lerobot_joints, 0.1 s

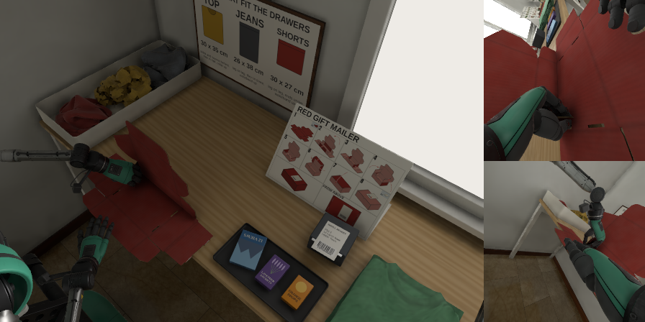R joints -18 41 -36 130 12 -29 4, 283 -22 771, 23 27 -94, 64 69 35, 30, tips 55 104 74, 27 145 96, 5 153 102, -17 145 97, -40 123 85. L joints 40 41 -56 101 42 -46 -25, 523 96 799, 40 15 -90, -37 93 -1, 0, tips 15 -37 123, 21 -48 124, 5 -50 124, -12 -52 120, -27 -57 108. Torso joints 271. Base. Camera 171 -729 1854, 50 43 -76, 66 -75 1
{"right_j1.pos": -17.6, "right_j2.pos": 40.7, "right_j3.pos": -36.0, "right_j4.pos": 129.8, "right_j5.pos": 12.1, "right_j6.pos": -28.7, "right_j7.pos": 4.3, "right_grip.pos": 32, "right_thumb_x.pos": 55.4, "right_thumb_y.pos": 103.7, "right_thumb_z.pos": 74.1, "right_index_x.pos": 26.9, "right_index_y.pos": 144.5, "right_index_z.pos": 96.0, "right_middle_x.pos": 4.6, "right_middle_y.pos": 153.5, "right_middle_z.pos": 101.9, "right_ring_x.pos": -17.4, "right_ring_y.pos": 145.2, "right_ring_z.pos": 97.5, "right_little_x.pos": -40.1, "right_little_y.pos": 122.8, "right_little_z.pos": 85.1, "left_j1.pos": 39.5, "left_j2.pos": 41.2, "left_j3.pos": -56.0, "left_j4.pos": 101.1, "left_j5.pos": 41.8, "left_j6.pos": -45.5, "left_j7.pos": -25.3, "left_grip.pos": 0, "left_thumb_x.pos": 15.2, "left_thumb_y.pos": -37.0, "left_thumb_z.pos": 123.1, "left_index_x.pos": 20.5, "left_index_y.pos": -47.9, "left_index_z.pos": 124.1, "left_middle_x.pos": 4.6, "left_middle_y.pos": -50.1, "left_middle_z.pos": 123.7, "left_ring_x.pos": -12.1, "left_ring_y.pos": -52.0, "left_ring_z.pos": 120.3, "left_little_x.pos": -27.1, "left_little_y.pos": -56.7, "left_little_z.pos": 108.3, "t1.pos": 271.2, "forward.pos": 0.0, "left.pos": 0.0, "turn_left.pos": 0.0}

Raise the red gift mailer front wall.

{"right_j1.pos": -16.7, "right_j2.pos": 41.5, "right_j3.pos": -41.1, "right_j4.pos": 123.6, "right_j5.pos": 12.4, "right_j6.pos": -18.6, "right_j7.pos": 0.7, "right_grip.pos": 31, "right_thumb_x.pos": 55.4, "right_thumb_y.pos": 103.7, "right_thumb_z.pos": 74.2, "right_index_x.pos": 27.0, "right_index_y.pos": 145.2, "right_index_z.pos": 95.4, "right_middle_x.pos": 4.7, "right_middle_y.pos": 153.5, "right_middle_z.pos": 101.8, "right_ring_x.pos": -17.4, "right_ring_y.pos": 145.2, "right_ring_z.pos": 97.5, "right_little_x.pos": -40.2, "right_little_y.pos": 122.7, "right_little_z.pos": 85.2, "left_j1.pos": 39.5, "left_j2.pos": 40.8, "left_j3.pos": -56.3, "left_j4.pos": 99.8, "left_j5.pos": 42.1, "left_j6.pos": -45.1, "left_j7.pos": -25.8, "left_grip.pos": 0, "left_thumb_x.pos": 19.6, "left_thumb_y.pos": -74.2, "left_thumb_z.pos": 102.9, "left_index_x.pos": 18.9, "left_index_y.pos": -26.2, "left_index_z.pos": 111.6, "left_middle_x.pos": 4.9, "left_middle_y.pos": -41.5, "left_middle_z.pos": 119.3, "left_ring_x.pos": -12.1, "left_ring_y.pos": -48.0, "left_ring_z.pos": 118.2, "left_little_x.pos": -27.2, "left_little_y.pos": -56.7, "left_little_z.pos": 108.3, "t1.pos": 270.9, "forward.pos": 0.1, "left.pos": 0.0, "turn_left.pos": 0.0}
